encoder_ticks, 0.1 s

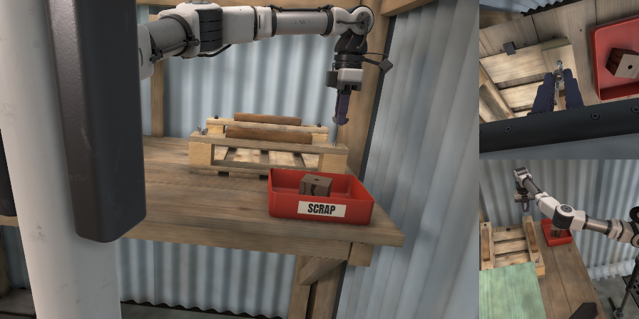R joints -6 105 91 63 -105 -96 17, 805 -286 971, -2 -1 -100, -97 -26 2, 15. Torso joints 579. Base. Camera -11 -298 1091, 91 30 -30, 33 -94 7
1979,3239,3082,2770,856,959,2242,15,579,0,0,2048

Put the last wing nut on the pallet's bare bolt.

1968,3225,3085,2790,866,972,2235,0,579,0,0,2048
